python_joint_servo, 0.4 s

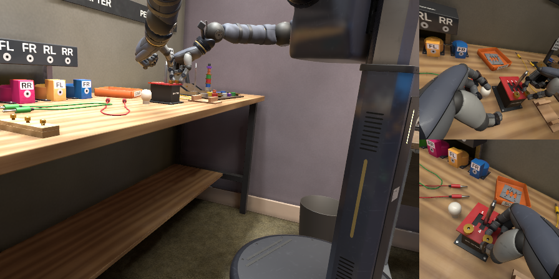R joints 79 8 -91 82 62 -47 57, 541 166 840, -18 30 -94, 85 52 1, 3, tips 16 34 124, 16 61 124, 7 44 67, -10 40 59, -21 40 53. L joints 96 102 -120 130 37 -12 106, 443 305 893, 33 -75 -57, -91 -41 0, 30, tips 15 -16 124, 15 -78 125, 6 -43 74, -10 -40 66, -21 -39 60. Torso joints 608. Base. Camera -368 846 882, 71 -67 -22, -67 -74 7
right.servo_j([1.372, 0.141, -1.589, 1.434, 1.088, -0.816, 0.996])
right.gripper.move(0.003)
right.move_thumb(0.016, 0.034, 0.124)
right.move_index(0.016, 0.061, 0.124)
right.move_middle(0.007, 0.044, 0.067)
right.move_ring(-0.010, 0.040, 0.059)
right.move_little(-0.021, 0.040, 0.053)
left.servo_j([1.674, 1.784, -2.103, 2.274, 0.643, -0.208, 1.848])
left.gripper.move(0.030)
left.move_thumb(0.015, -0.016, 0.124)
left.move_index(0.015, -0.078, 0.125)
left.move_middle(0.006, -0.043, 0.074)
left.move_ring(-0.010, -0.040, 0.066)
left.move_little(-0.021, -0.039, 0.060)
torso.move(0.608)
base.move(0.000, 0.000, 0.000)

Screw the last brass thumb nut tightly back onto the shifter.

right.servo_j([1.367, 0.124, -1.603, 1.525, 0.813, -0.974, 1.433])
right.gripper.move(0.000)
right.move_thumb(0.020, 0.072, 0.103)
right.move_index(0.023, 0.025, 0.103)
right.move_middle(0.007, 0.044, 0.064)
right.move_ring(-0.010, 0.041, 0.057)
right.move_little(-0.021, 0.040, 0.052)
left.servo_j([1.677, 1.782, -2.104, 2.275, 0.641, -0.212, 1.851])
